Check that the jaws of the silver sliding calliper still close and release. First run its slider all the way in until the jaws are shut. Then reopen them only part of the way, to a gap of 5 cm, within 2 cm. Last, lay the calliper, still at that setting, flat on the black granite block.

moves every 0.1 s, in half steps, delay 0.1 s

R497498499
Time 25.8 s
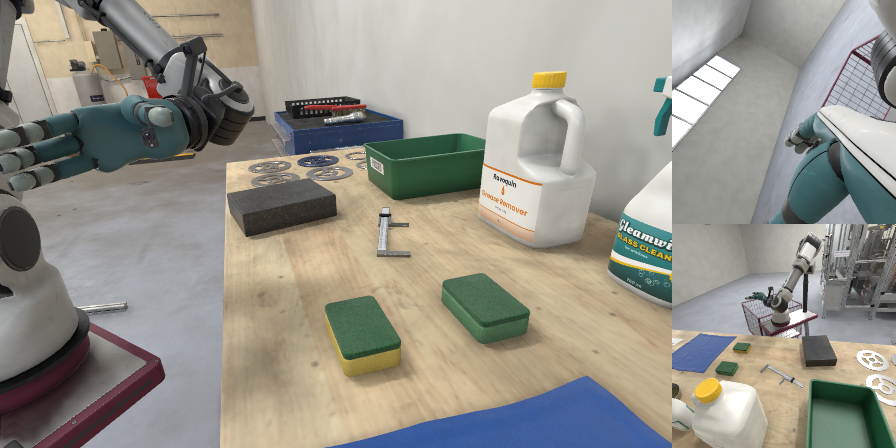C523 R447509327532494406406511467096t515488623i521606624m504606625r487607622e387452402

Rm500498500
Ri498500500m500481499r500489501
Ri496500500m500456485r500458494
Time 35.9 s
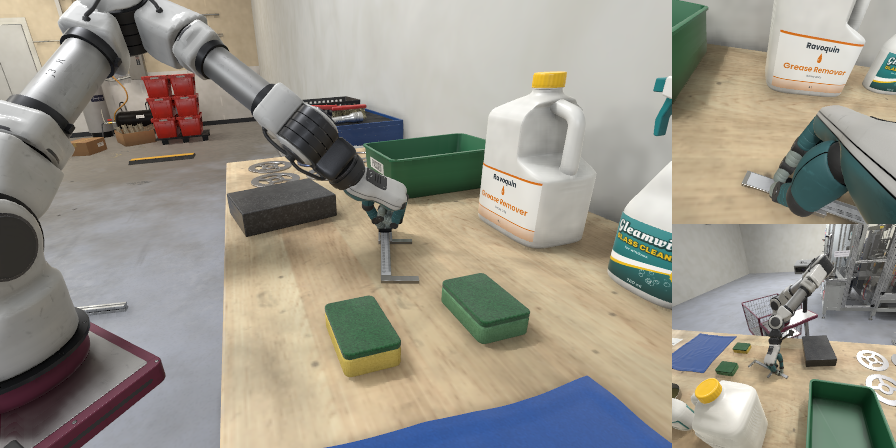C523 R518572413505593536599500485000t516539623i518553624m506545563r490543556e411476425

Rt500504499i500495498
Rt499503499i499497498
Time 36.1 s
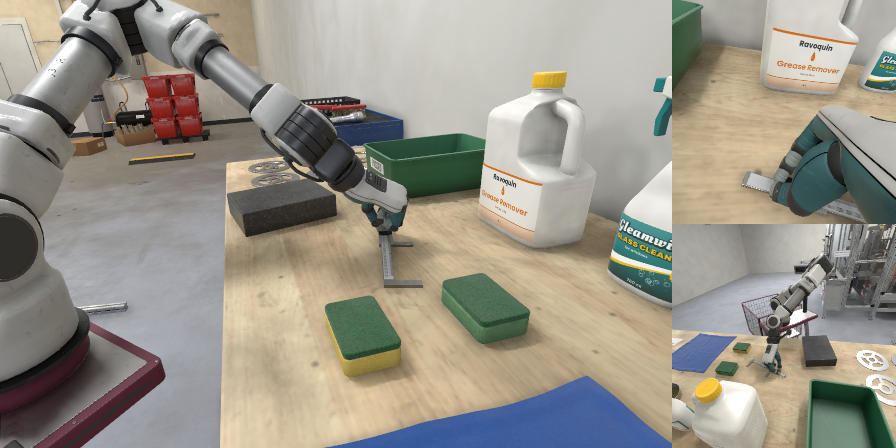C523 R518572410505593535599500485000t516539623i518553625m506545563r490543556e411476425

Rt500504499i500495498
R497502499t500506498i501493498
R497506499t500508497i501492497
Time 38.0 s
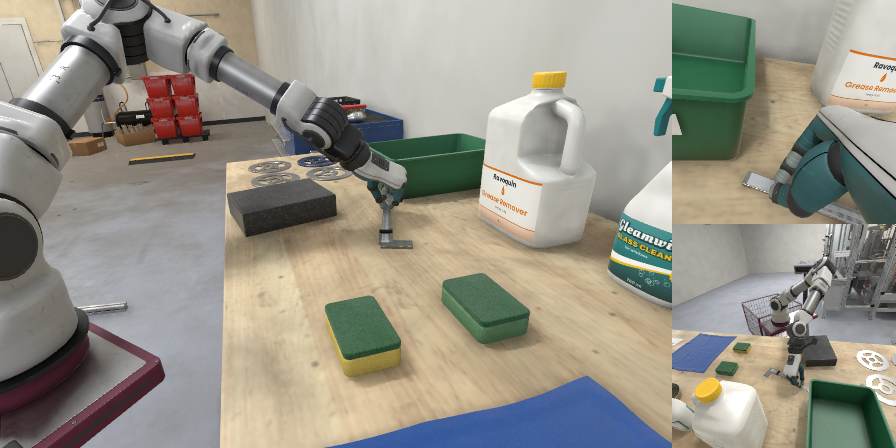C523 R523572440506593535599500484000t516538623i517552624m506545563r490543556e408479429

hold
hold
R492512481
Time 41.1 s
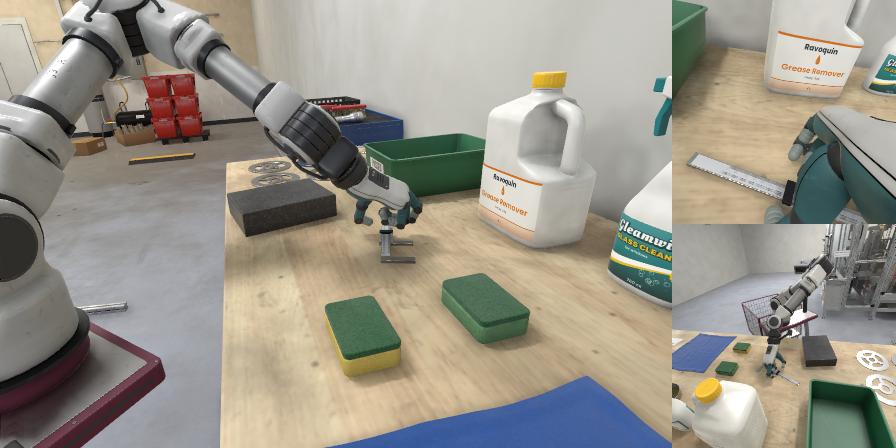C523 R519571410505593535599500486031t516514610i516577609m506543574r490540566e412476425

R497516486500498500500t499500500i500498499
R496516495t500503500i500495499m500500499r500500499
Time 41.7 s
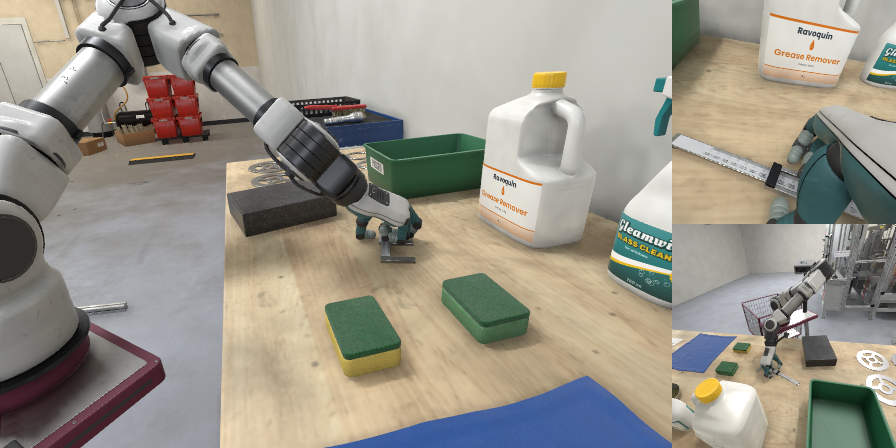C523 R518576406505593535599500487024t516519606i517573607m506543574r490540566e416481427

R498500501
hold
Rt500505501i501495501
Rt500511501i501489501
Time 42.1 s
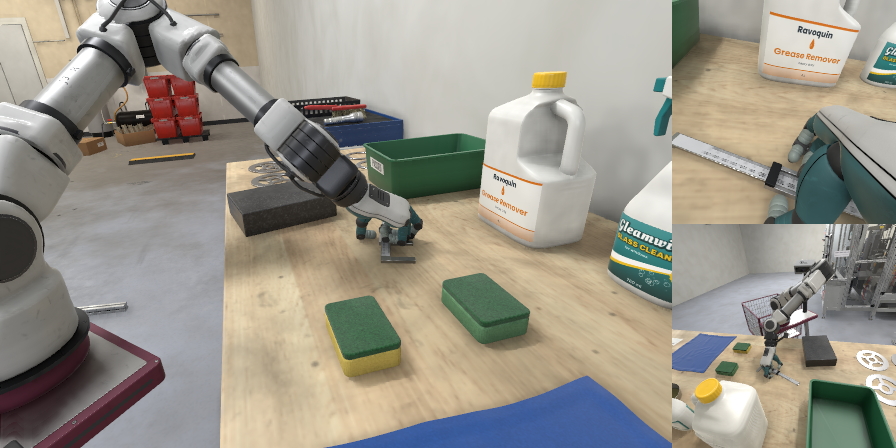C523 R518577406505593535599500487024t518520606i517574607m506543575r490540566e416481427

Rt500511500i501489500
Rt499510500i500495500
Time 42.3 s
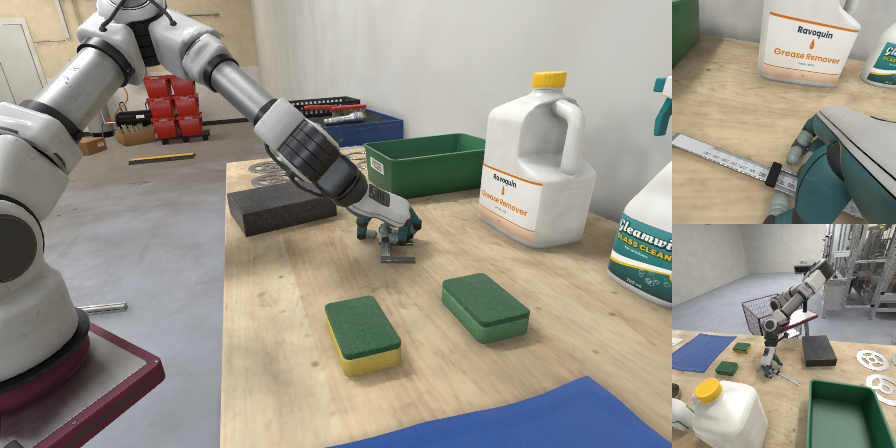C523 R518577406505593535599500487018t518523607i517569608m506543575r490540566e416481427

Rt499498500
Rt499497499i501496498m500500498r500500499
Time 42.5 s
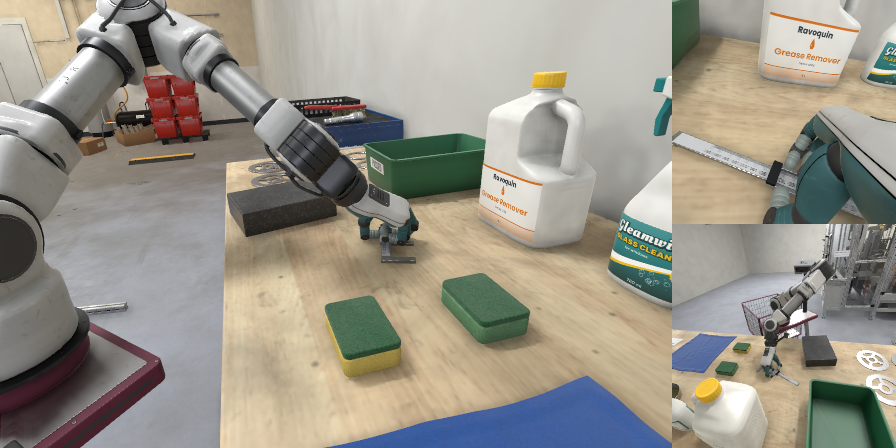C523 R518577406505593535599500487011t518528607i517565608m506543575r490540566e416480427

Rt499501498i501492496m500500497r500500497
Rt499505498i501491496m500500497
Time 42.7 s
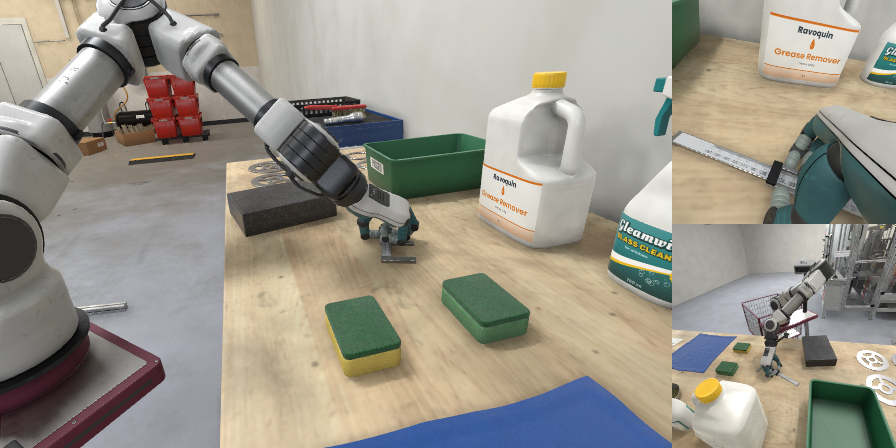C523 R518577406505593535599500487012t518527606i518565608m506543574r490540566e416481427

Ri501493497m500500497r500500497
Rt500508497i502489496m500500497r500500497
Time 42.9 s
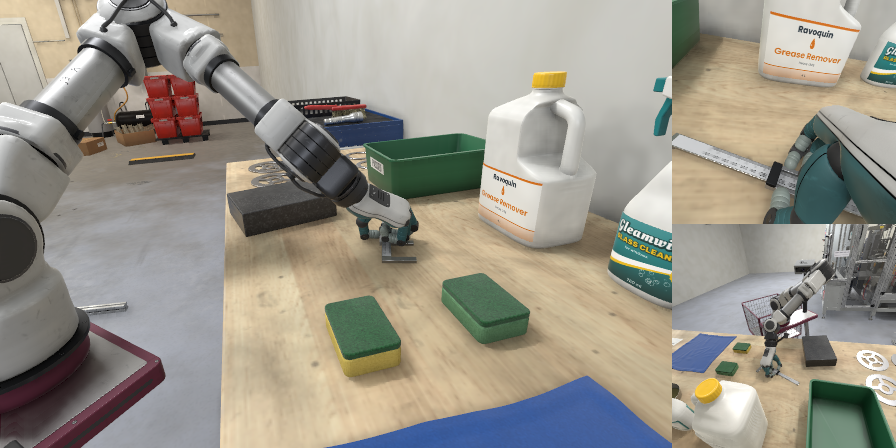C523 R518577406505593535599500487011t518527606i518563607m506543572r490540564e416481427

Rm500500497
Rm500500497r500500497
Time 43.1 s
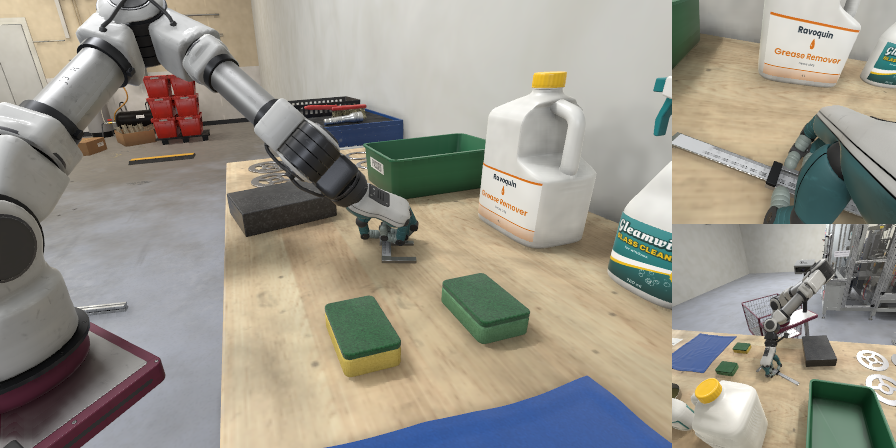C523 R518577406505593535599500487011t518528606i518563608m506543570r490540562e416481427

Rm500500497r500501497
R497498499
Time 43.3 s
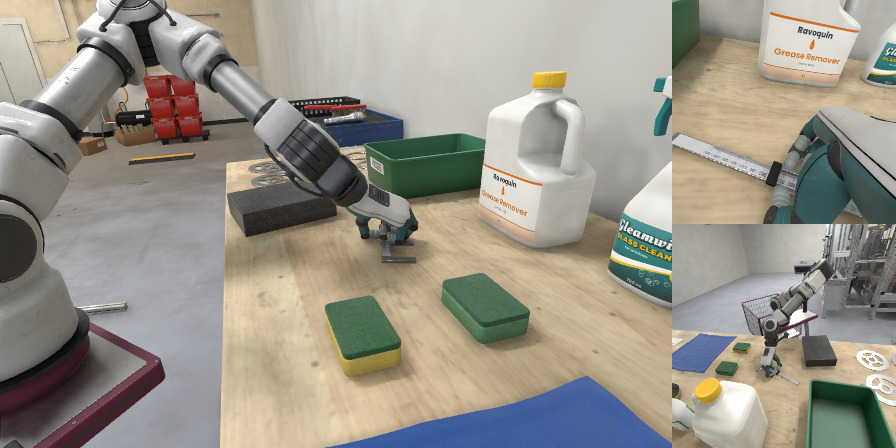C523 R518577406505593535599500487011t518528606i518563608m506544568r490540561e416481427

R498488501500502500500m500500497r500501497
R494476502500504500500
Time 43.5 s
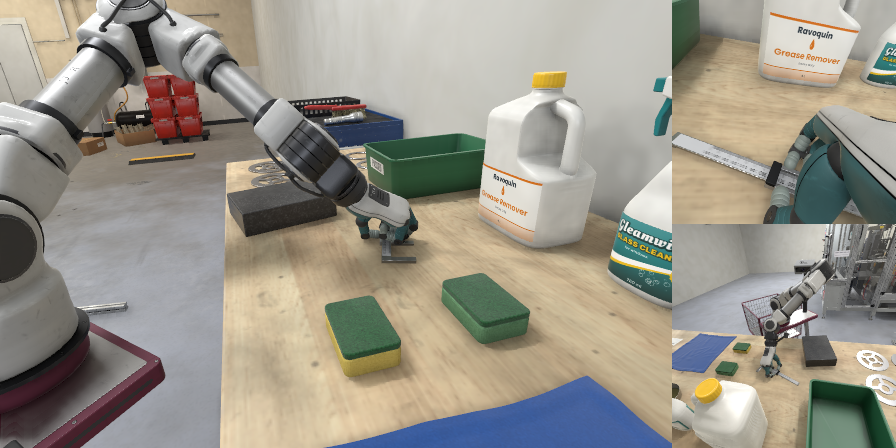C523 R518577406505593535599500487010t518528607i518564608m506544566r490541559e416481427

R487460505500508500500t500506497i502489495m500501497r500501498
R477448512500510500500t499503498i501492497
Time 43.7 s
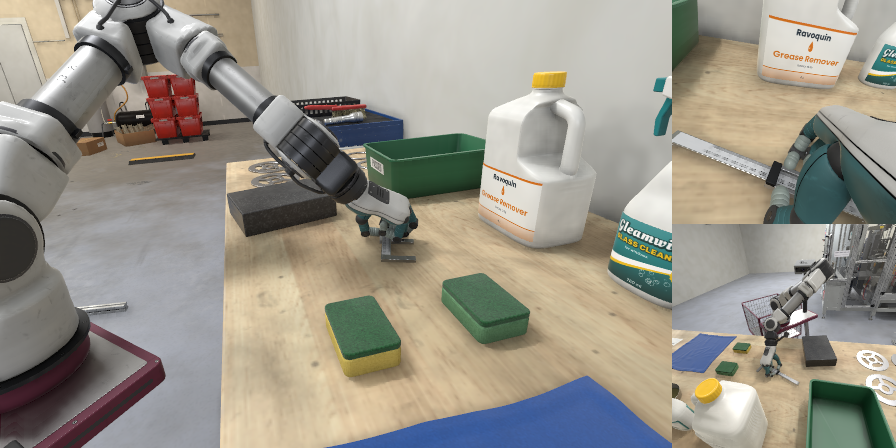C523 R518575407505594535599500486010t518528607i518563609m506544565r490542557e414479427

R461442522500512500500t499504497i501491496r500501499e433444469
R448440532500514500500t499505497m500501499e417436456
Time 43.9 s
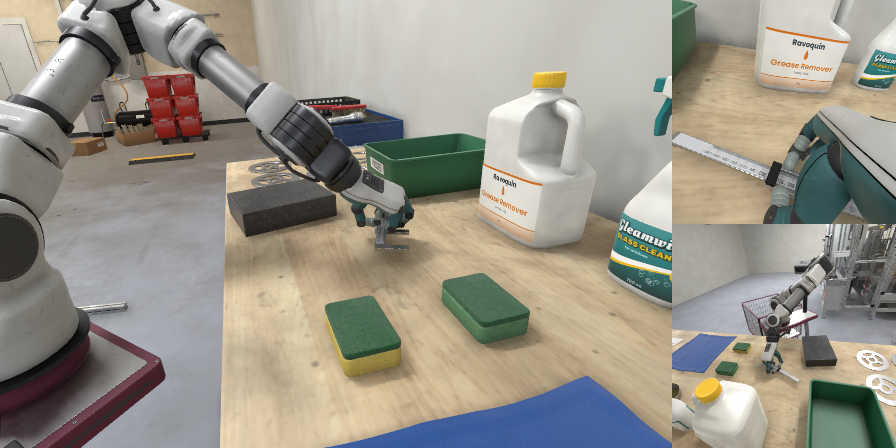C523 R516570408506593535598500482011t518528607i518563609m506544563r490542556e409474424

R435442542500516500500t500506496i502489494e407434447
R424448548500518500500t500507496
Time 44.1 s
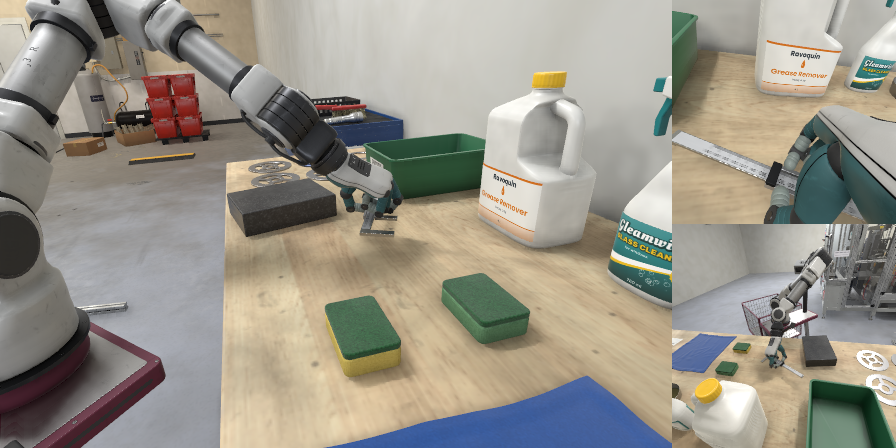C523 R510563411508593535597500477011t518528607i518563609m506545563r490543556e400467420

R420456552500518500500e391482477
R417462555500518500500e366546533
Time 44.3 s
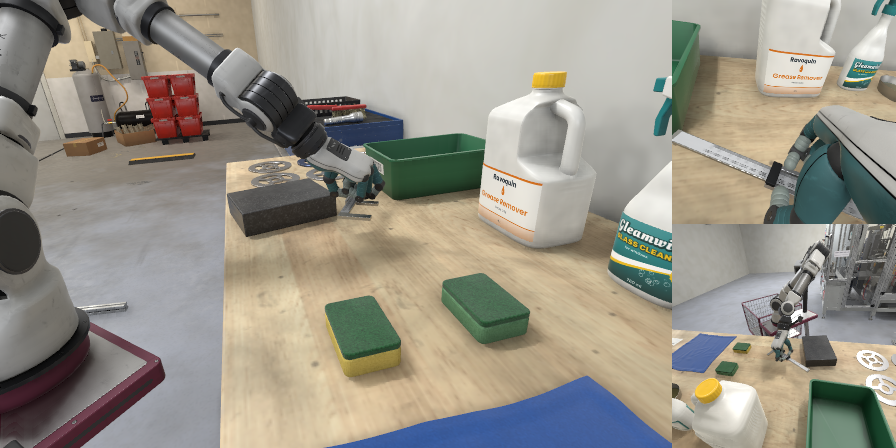C523 R503558417511593534595500470011t518528607i518563609m506545562r490543556e389460413

R416470553498518501500
R412474555498518501500
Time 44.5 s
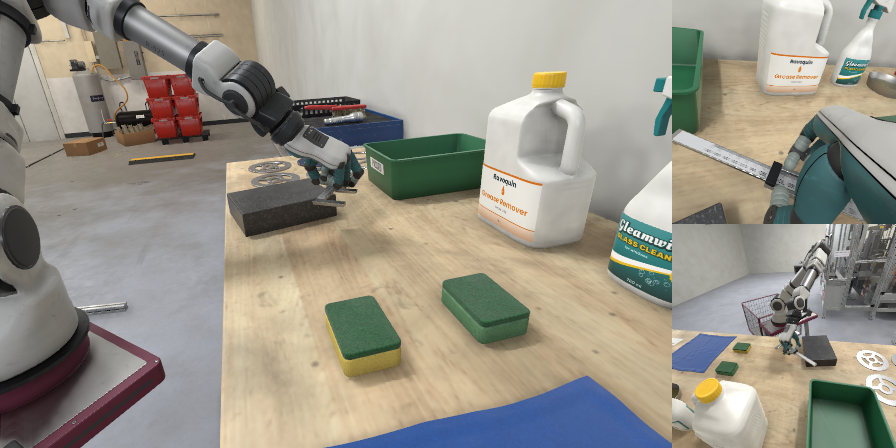C523 R494554423513593534593500464011t518528607i518563609m506545562r490543556e375464416

R410480556498520501500
R412488555500520500500
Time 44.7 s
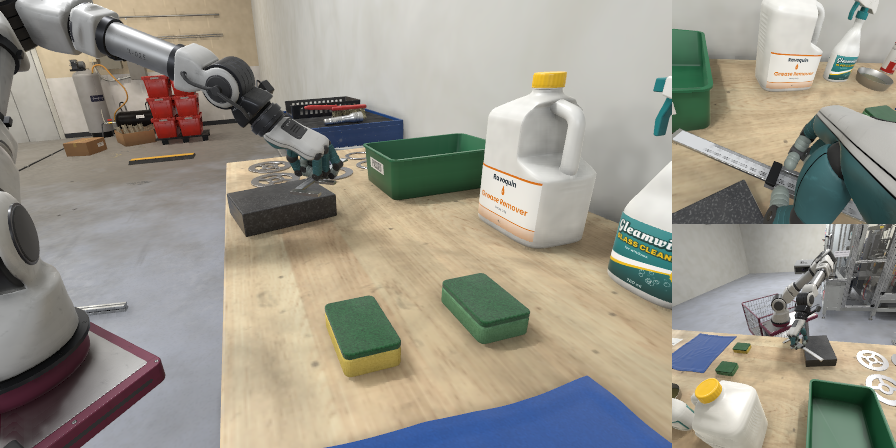C523 R485551429515593532590500457011t518528607i518563609m506545562r490543556e359476422

R411500558500518500500e398620520
R418512553498518501500e419592503
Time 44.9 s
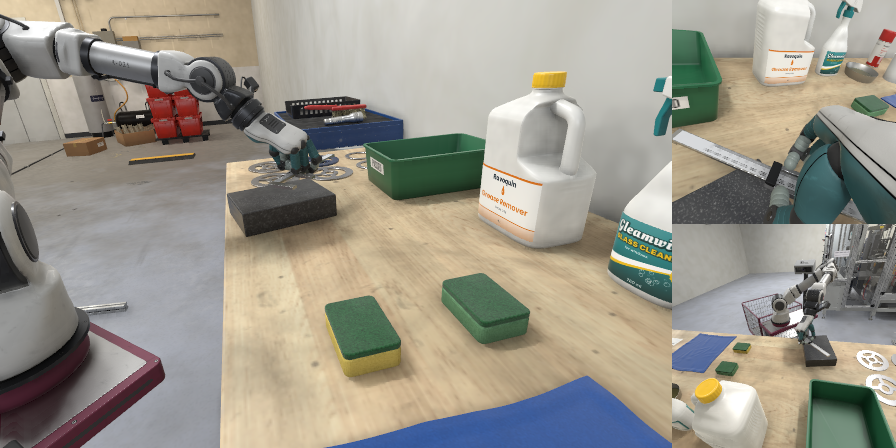C523 R476550435518593531587500451011t518528607i518563609m506545562r490543556e346489425

R433530542498514501500e445554492
R455544527e469520489
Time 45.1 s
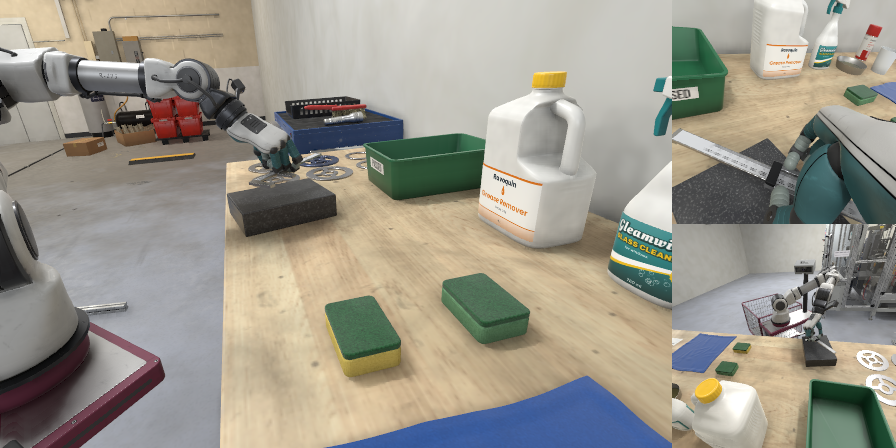C523 R467551441521593530583499445011t519528607i518563609m506545562r490543556e337499426

R477544513501502502500e491498493
R491534504e501494497
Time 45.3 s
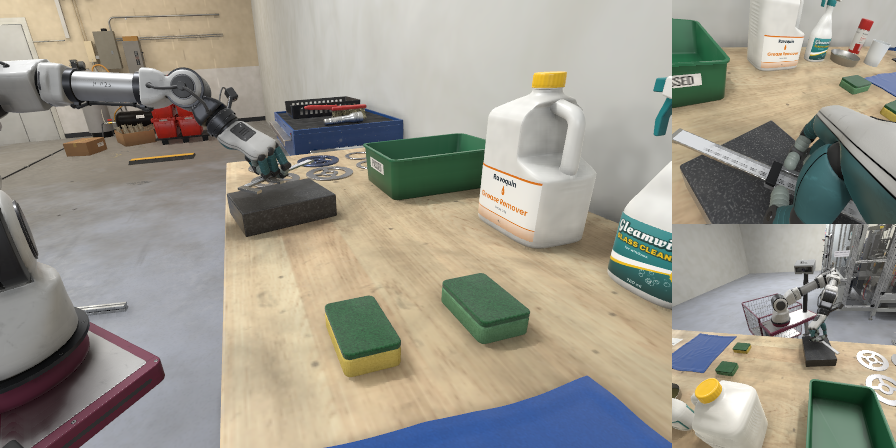C523 R462556444521593529582499443011t519528607i518563609m506545562r490543556e333502424

R497518499e503498501
Re503500501
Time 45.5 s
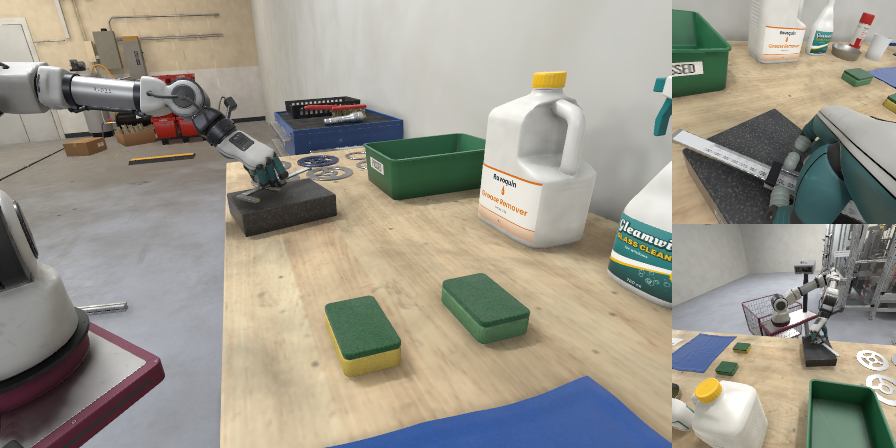C523 R461561445521593529582500442011t519528607i518563609m506545562r490543556e333501424

hold
hold
